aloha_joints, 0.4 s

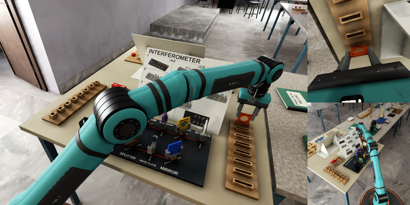R joints 27 40 52 0 87 -43, 925 -437 68, 1 0 -100, -28 96 0, 49. Base. Camera 200 -468 580, 64 47 -61, 61 -79 3
[0.469, 0.690, 0.912, 0.004, 1.526, -0.750, 0.44, 0.000, 0.000, 0.000]

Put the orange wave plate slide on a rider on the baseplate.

[0.466, 0.705, 0.741, 0.005, 1.682, -0.781, 0.36, 0.000, 0.000, 0.000]
